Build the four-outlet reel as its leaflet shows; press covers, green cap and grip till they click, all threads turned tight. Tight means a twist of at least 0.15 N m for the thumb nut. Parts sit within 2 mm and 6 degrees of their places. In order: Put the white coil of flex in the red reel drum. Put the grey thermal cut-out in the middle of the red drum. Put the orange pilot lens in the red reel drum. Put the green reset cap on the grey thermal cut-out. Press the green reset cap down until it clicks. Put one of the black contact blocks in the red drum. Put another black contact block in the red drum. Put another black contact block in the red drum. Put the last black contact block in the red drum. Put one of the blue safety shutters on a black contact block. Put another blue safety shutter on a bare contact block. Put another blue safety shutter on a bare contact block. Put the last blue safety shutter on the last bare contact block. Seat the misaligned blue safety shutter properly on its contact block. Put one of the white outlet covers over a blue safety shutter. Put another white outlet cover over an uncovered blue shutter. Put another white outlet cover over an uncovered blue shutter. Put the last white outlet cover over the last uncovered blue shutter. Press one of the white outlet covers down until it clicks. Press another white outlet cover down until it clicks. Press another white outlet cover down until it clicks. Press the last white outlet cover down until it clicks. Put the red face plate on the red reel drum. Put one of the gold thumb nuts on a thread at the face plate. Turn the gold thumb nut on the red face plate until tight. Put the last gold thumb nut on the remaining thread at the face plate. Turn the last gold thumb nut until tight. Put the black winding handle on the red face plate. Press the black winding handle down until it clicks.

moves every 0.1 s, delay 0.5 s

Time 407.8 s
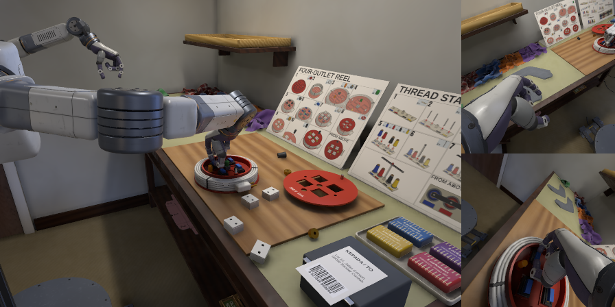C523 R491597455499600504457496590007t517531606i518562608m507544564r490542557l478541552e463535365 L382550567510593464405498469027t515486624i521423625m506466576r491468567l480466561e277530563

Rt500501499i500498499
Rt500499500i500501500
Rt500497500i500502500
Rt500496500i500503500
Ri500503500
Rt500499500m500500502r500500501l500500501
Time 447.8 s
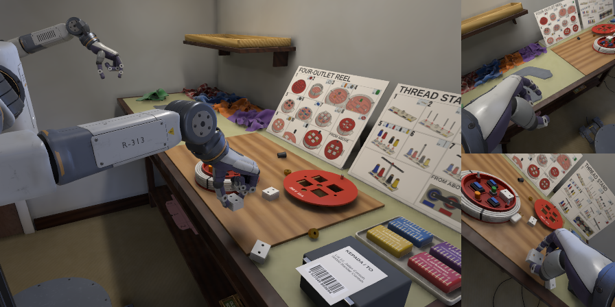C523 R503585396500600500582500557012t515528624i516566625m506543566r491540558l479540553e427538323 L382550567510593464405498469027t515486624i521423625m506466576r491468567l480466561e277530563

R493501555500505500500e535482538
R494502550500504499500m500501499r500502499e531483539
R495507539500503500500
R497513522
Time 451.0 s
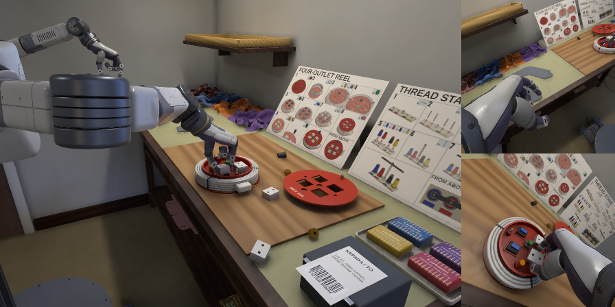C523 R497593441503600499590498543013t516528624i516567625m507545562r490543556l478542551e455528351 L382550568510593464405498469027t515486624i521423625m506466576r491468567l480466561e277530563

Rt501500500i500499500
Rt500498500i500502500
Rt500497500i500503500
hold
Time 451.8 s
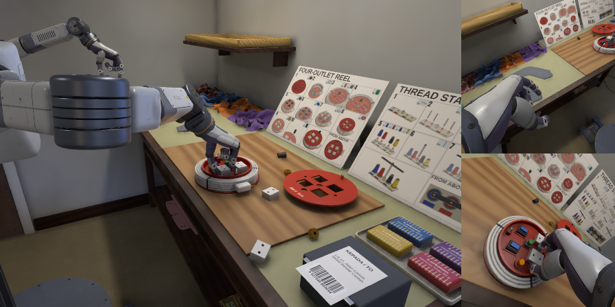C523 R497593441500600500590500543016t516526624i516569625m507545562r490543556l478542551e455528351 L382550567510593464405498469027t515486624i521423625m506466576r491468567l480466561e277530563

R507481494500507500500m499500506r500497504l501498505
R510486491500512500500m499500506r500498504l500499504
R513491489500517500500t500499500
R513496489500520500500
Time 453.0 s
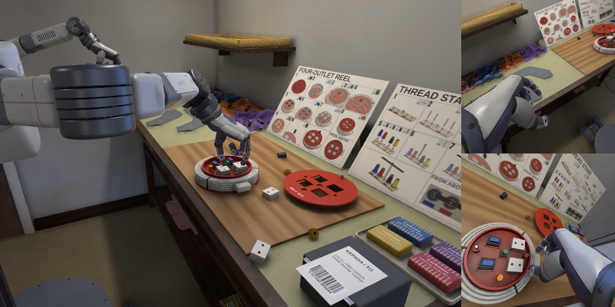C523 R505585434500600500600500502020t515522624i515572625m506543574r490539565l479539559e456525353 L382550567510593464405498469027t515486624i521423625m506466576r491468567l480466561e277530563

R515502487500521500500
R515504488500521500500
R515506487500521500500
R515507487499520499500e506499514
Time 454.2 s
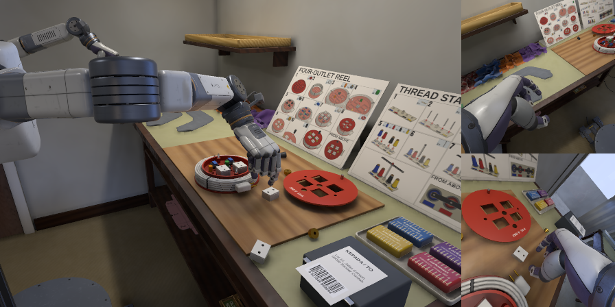C523 R523590418500600500569500427020t515522624i515572625m506543574r490540566l479539559e463525366 L382550568510593464405498469027t515486624i521423625m506466576r491468567l480466561e277530563

hold
R504506507t500498500i500502500
R507511513500501500500
R509516516500502500500
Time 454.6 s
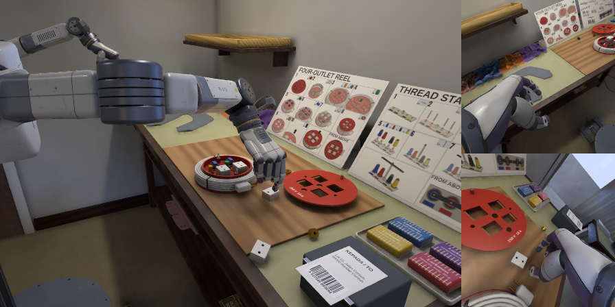C523 R524591417500600500563500422020t515522624i515572625m506543574r490540566l479539559e463526368 L382550567510593464405498469027t515486624i521423625m506466576r491468567l480466561e277530563

R508518513
R505518507
R502516502
R500510500e501502503
Re501499503
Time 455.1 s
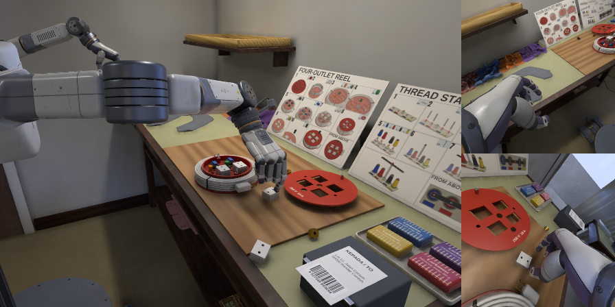C523 R527594421500600500562500422023t515521624i515573625m506544574r490540566l479539559e465527373 L382550567510593464405498469027t515486624i521423625m506466576r491468567l480466561e277530563

hold
hold
hold
Rt500504500i500495500
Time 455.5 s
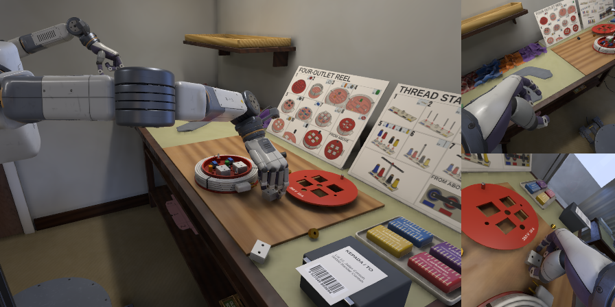C523 R528601422500600500562500421023t515521624i515573625m506544574r490540566l479539559e466530376 L382550567510593464405498469027t515486624i521423625m506466576r491468567l480466561e277530563

hold
Rt500504500i500495500
Rt500503500i500495500
Rt500503500i500495500
Rt500503500i500495500
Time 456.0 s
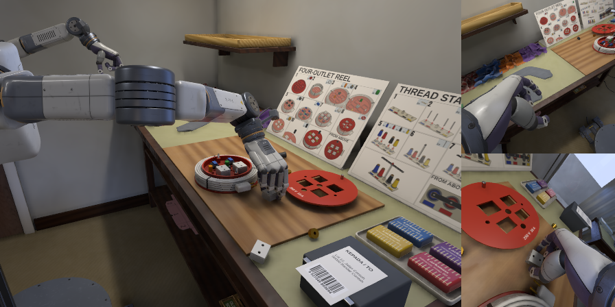C523 R528600423500600500562500421022t515521624i515573625m506544574r490540566l479539559e466529376 L382550567510593464405498469027t515486624i521423625m506466576r491468567l480466561e277530563

Ri500496499
Rt500510498i501489497m500500497r500500498l500500498
Rt501517495i502483494r500500497
Rt502519494i503482494m500500497l500500497
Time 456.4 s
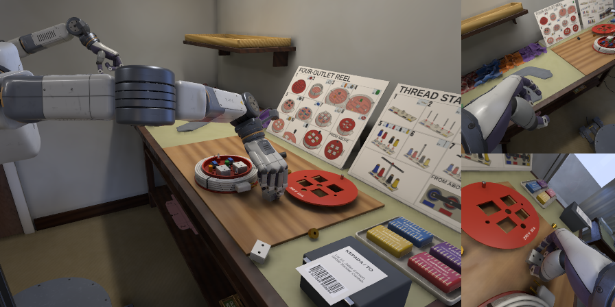C523 R528600423500600500562500421015t515525624i515567626m506544574r490540566l479539559e466529376 L382550567510593464405498469027t515486624i521423625m506466576r491468567l480466561e277530563

R500496500t502520494i503481494m500500497r500500497
R500488500m500500497r500500497l501501498
R499475501m500500497l501501498
R498462502m500500497r500500497l501501498
R495460504500497500500
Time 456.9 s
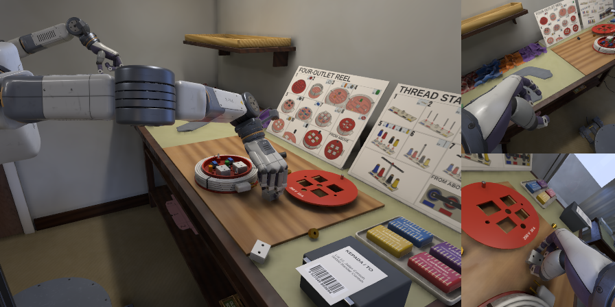C523 R528600423500600500562500421013t515526624i515565625m506544572r490540564l479539558e466529376 L382550567510593464405498469027t515486624i521423625m506466576r491468567l480466561e277530563

R490470508499491500500m500500497r500500497l500500498e496484493
R486484511499484500500
R483493514500480500500m500500497r499501498l500500498
R482498515500479500500
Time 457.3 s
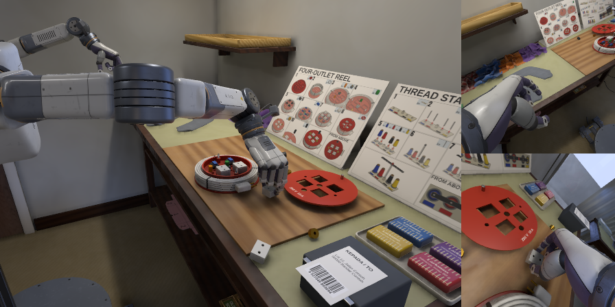C523 R528594423500600500562500421013t515527624i515565625m506544568r491540561l479540555e466526375 L382550567510593464405498469027t515486624i521423625m506466576r491468567l480466561e277530563

R481500516500480500500
R480500517500479500500m500501499r500501499l500501499
R480500516500479500500
R480500516500479500500
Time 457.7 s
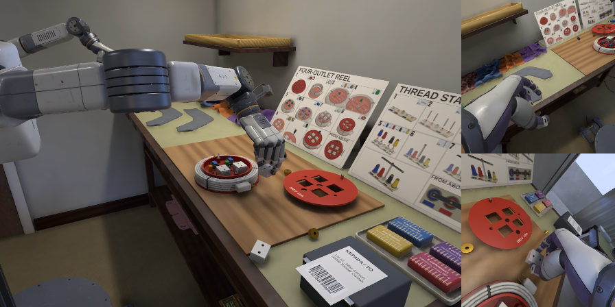C523 R524584426500600499572499431013t515527624i515565625m506544565r491540558l479540553e464522371 L382550568510593464405498469027t515486624i521423625m506466576r491468567l480466561e277530563

R481500516501480501500r500502499e496498491
R481500516501480501500e496497491
R480500516500479500500
R480500516500479500500
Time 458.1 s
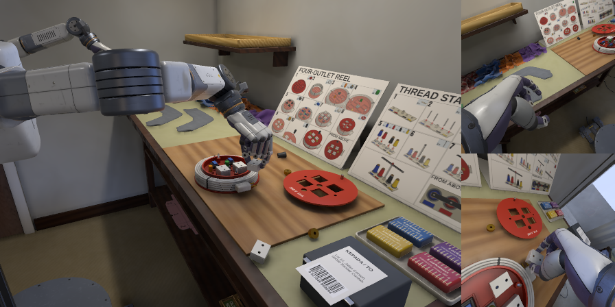C523 R516584432500600499589499454013t515527624i515565625m506544563r490541557l479541551e463522367 L382550567510593464405498469027t515486624i521423625m506466576r491468567l480466561e277530563

R480500517500479500500
R481500517500479500500
R480500516500479500500
R481500516501480500500
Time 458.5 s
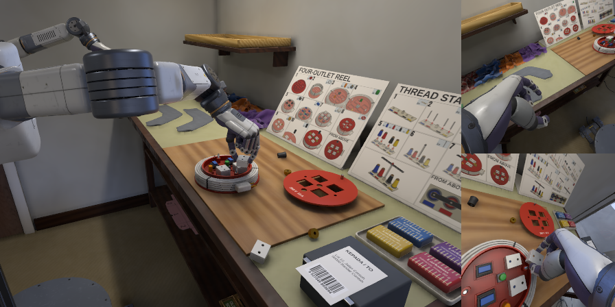C523 R509584439500600500598500480013t515527624i515565625m506545563r490543556l478541551e461522364 L382550567510593464405498469027t515486624i521423625m506466576r491468567l480466561e277530563

R480500516501480500500e498499497
R482501515500479500500e498498497
R484502513500479500500
R487507510500484501500
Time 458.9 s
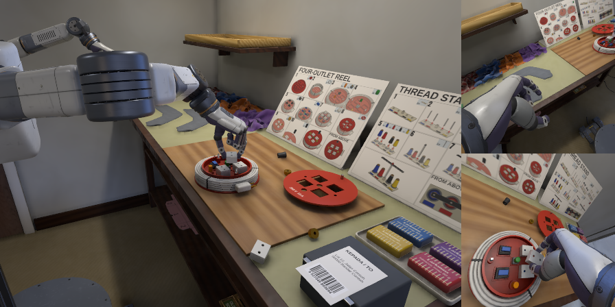C523 R501584445501600499600499509013t515527624i515565625m506545563r490543556l478541551e460523361 L382550567510593464405498469027t515486624i521423625m506466576r491468567l480466561e277530563

R491513507500492501500
R494515504
hold
R499503501501500500500
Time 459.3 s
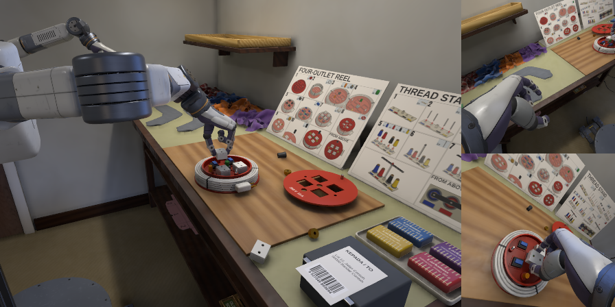C523 R494584451501600500593499536013t515527624i515565625m506545563r490543556l478541551e460522360 L382550567510593464405498469027t515486624i521423625m506466576r491468567l480466561e277530563

hold
hold
hold
R503502501501500505500
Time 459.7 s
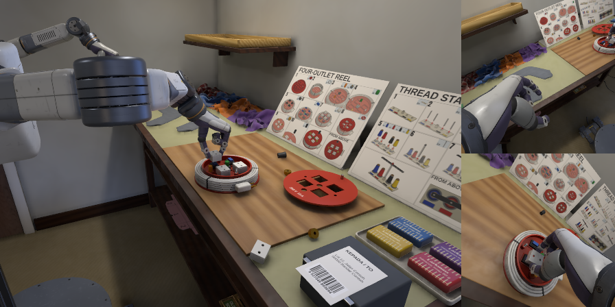C523 R490588454500600500589500546013t515527624i515565625m506545563r490543556l478541551e460524361 L382550567510593464405498469027t515486624i521423625m506466576r491468567l480466561e277530563

R505504501501500510500
R506506500502500513500
R505506500502500513500
R503505500502500509500
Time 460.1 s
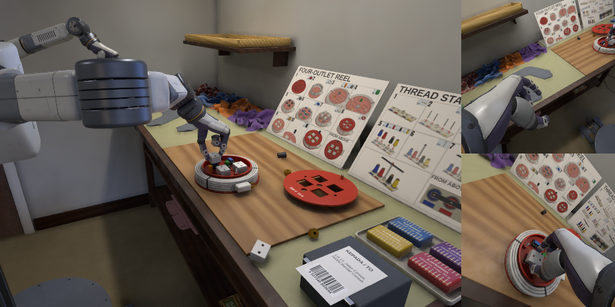C523 R490588454500600500589500546013t515527624i515565625m506545563r490543556l478541551e460524360 L382550567510593464405498469027t515486624i521423625m506466576r491468567l480466561e277530563

R501504501
hold
R499502500
R498501500
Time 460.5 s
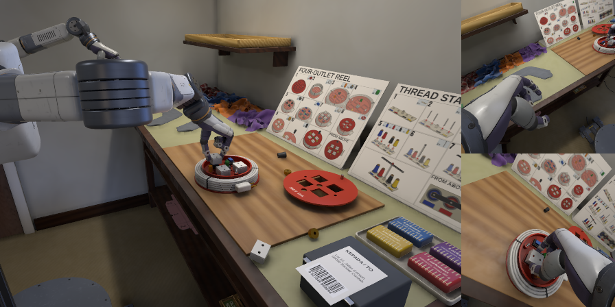C523 R491590454487599502588510546013t515527624i515565625m506545563r490543556l478541551e460525361 L382550567510593464405498469027t515486624i521423625m506466576r491468567l480466561e277530563

R498501500
R498500500499500498500
R498501501499500495500
R497502501499500492500
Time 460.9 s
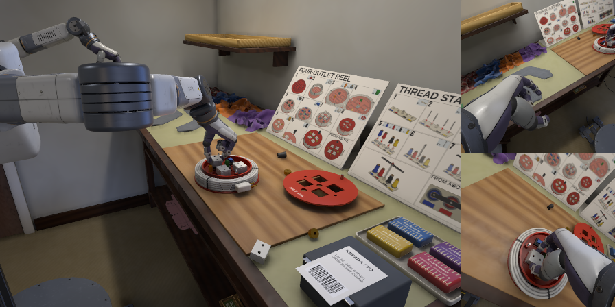C523 R491591455482598504588515546013t515527624i515565625m506545563r490543556l478541551e460526361 L382550567510593464405498469027t515486624i521423625m506466576r491468567l480466561e277530563

R497502501498500490500
R498503500498500490500e501497503
R498503501498500490500
hold
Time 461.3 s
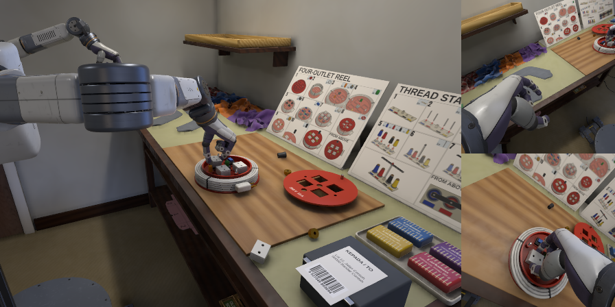C523 R491592454483599503588513546013t515527624i515565625m506545563r490543556l478541551e460526361 L382550567510593464405498469027t515486624i521423625m506466576r491468567l480466561e277530563

hold
hold
R500500500t501515496i503485495
Rt500505499i501495499
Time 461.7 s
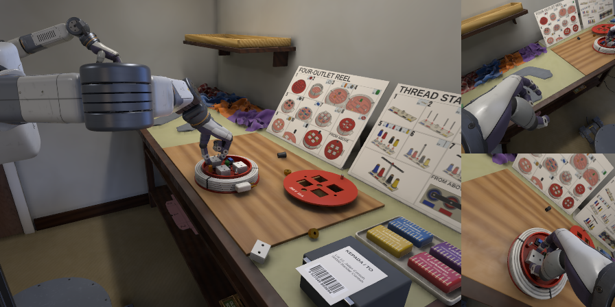C523 R490593455496600501589503546013t515527624i515565625m506545563r490543556l478541551e461525362 L382550567510593464405498469027t515486624i521423625m506466576r491468567l480466561e277530563

Rt500499500i500501500
Rt500497500i499503500
Rt501496500i500504500
Rt500497500
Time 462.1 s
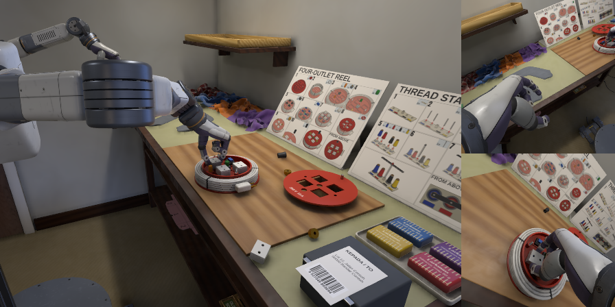C523 R490593455500600500589500546013t515527624i515565625m506545563r490543556l478541551e461525362 L382550567510593464405498469027t515486624i521423625m506466576r491468567l480466561e277530563

Rt500499500i500503500m500499502r500499502l500499501
Rm500499506r500498504l500499503
R500499500m500498507l500499503
R500492500m500499507r500499506l501499505
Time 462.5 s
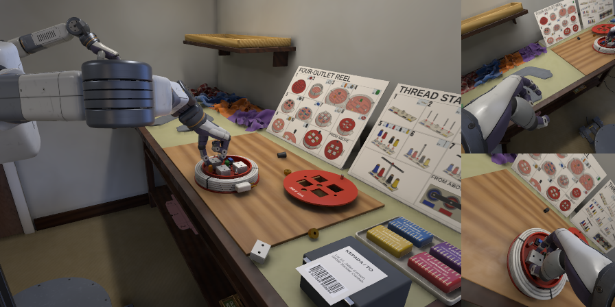C523 R490593455500600500589500546017t515524624i515568625m506545563r490543556l478541551e461525362 L382550567510593464405498469027t515486624i521423625m506466576r491468567l480466561e277530563

R501483498500501500500m500500502r500499505l500499504
R504477489499503500500m500500502r500500504l500500503
R508477477498506501500m500500502l500500502
R512484462497510502500r500500502
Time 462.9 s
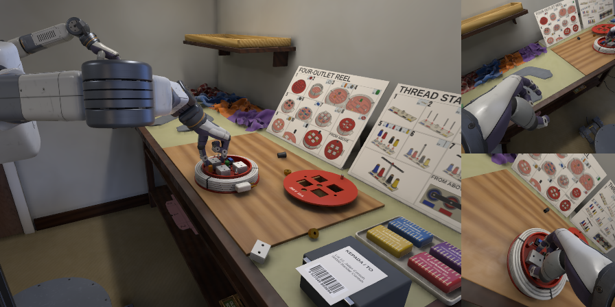C523 R490593455500600500589500546020t515523624i515571625m506544567r490541558l478540553e461525362 L382550567510593464405498469027t515486624i521423625m506466576r491468567l480466561e277530563

R516493452496513503500m500500502l500500501
R518499446495515503500m500501502l500500501e484502474
R519501446494515503500r500500501
R518500446494515503500l501499501
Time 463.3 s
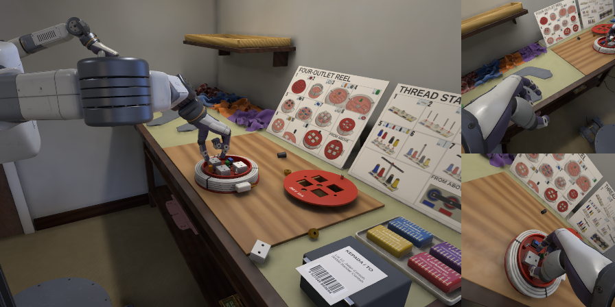C523 R491587452500600499590501543020t515523624i515571625m506543571r490541564l478540557e459523358 L382550568510593464405498469027t515486624i521423625m506466576r491468567l480466561e277530563

R518501447494515503500
R518500446495515503500
R519500446495515503500
R519500445495515503500
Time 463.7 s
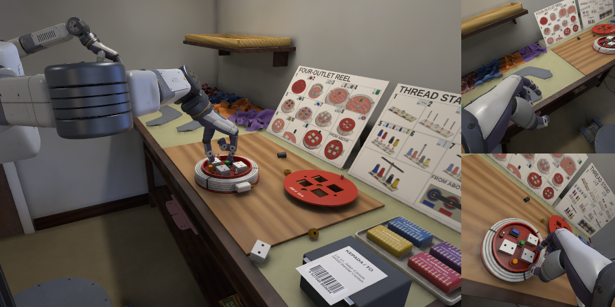C523 R497584434495600494596506527020t515523624i515572625m506543574r490540565l478540559e453524348 L382550567510593464405498469027t515486624i521423625m506466576r491468567l480466561e277530563

R518500446494515503500
R518501446494515503500
R518501447495515503500e492500493
R519503447495515503500
